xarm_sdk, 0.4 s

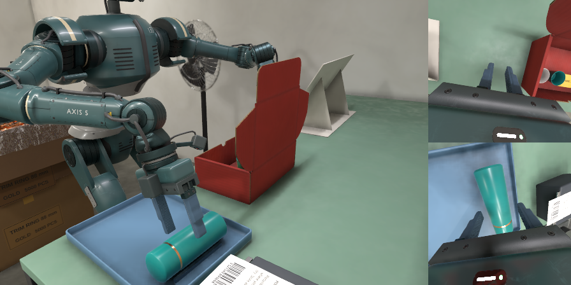R 602 -340 66, 34 0 -94, 94 -6 34, 76. L 508 243 118, 35 -1 -94, -3 -100 0, 26. Base. Camera 934 -671 401, -57 74 -35, 80 60 -3
right.set_servo_cartesian([602.0, -340.0, 65.8, 160.1, -1.1, 86.8])
right.set_gripper_position(584)
left.set_servo_cartesian([507.9, 243.4, 117.9, -179.8, -20.5, -2.0])
left.set_gripper_position(201)
base.move(0.0, 0.0, 0.0)

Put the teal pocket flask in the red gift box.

right.set_servo_cartesian([611.2, -338.3, 35.7, 160.0, -1.2, 87.1])
left.set_servo_cartesian([508.0, 243.4, 117.9, -179.8, -20.5, -2.0])
base.move(0.0, -0.1, 0.0)
